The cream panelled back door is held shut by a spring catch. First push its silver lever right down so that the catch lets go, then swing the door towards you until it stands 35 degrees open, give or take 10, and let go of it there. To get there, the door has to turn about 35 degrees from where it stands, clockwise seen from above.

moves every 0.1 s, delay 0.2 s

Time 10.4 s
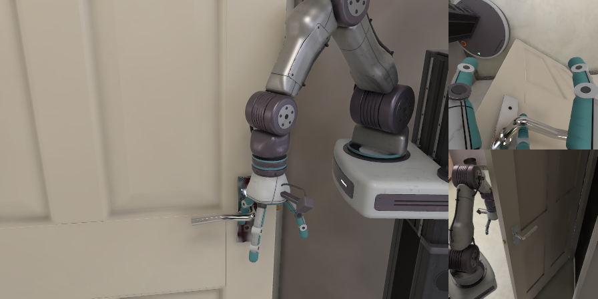C520 R521600411500600500401500489119t500431623i560535623m440535623e550499437

hold
R503500501
hold
hold
R500497502
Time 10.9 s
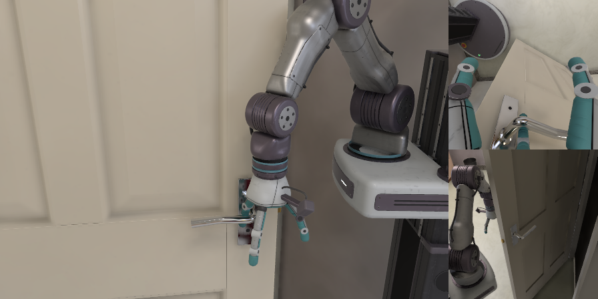C520 R521600409500600500401500490119t500431623i560535623m440535623e550500435

R497494502m507496503
R496486501
R496479500
R497474498m499501500
R499472493m495503498
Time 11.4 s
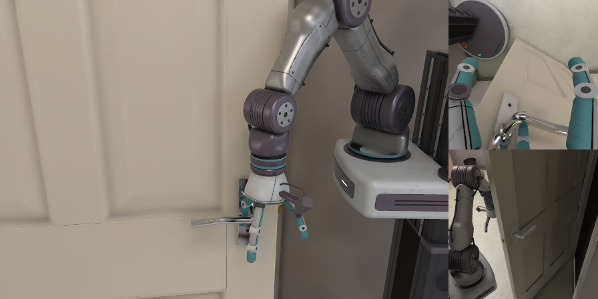C520 R520598409500600500400500491119t500431623i560535623m445532625e551499436

R502474482
R504479471
R505484463m498501499
R505488461
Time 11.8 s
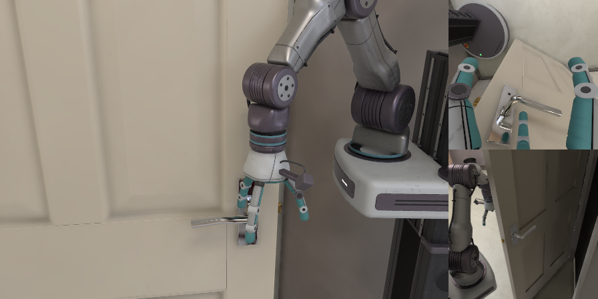C520 R520587405500600500400500491119t500431623i560535623m442533624e554496437

R504493470
R502497482
R501499493
hold
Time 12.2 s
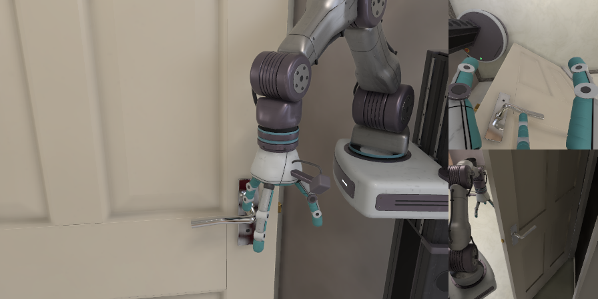C520 R522582390500600501400500491119t500431623i560535623m441534623e556500430

hold
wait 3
R499500501
hold
hold
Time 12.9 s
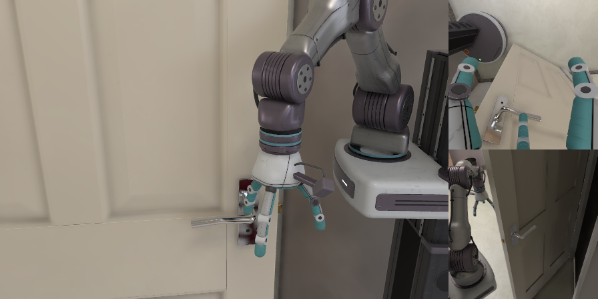C520 R522581388500600500400500491119t500431623i560535623m441534623e555501429

hold
hold
hold
hold
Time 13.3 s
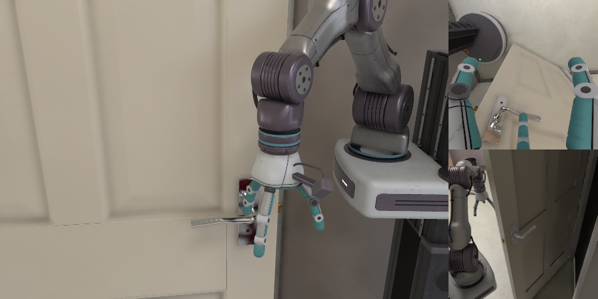C520 R522582387500600500400500491119t500431623i560535623m441534623e555501429

hold
hold
hold
hold
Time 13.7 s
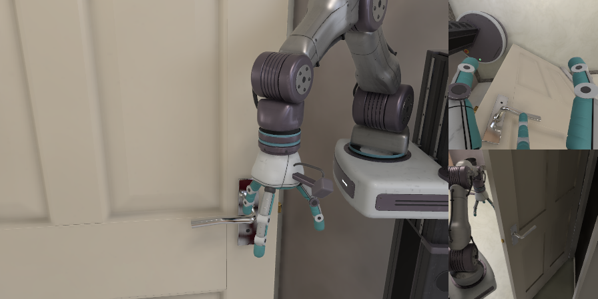C520 R522582387500600500400500491119t500431623i560535623m441534623e555501429

done
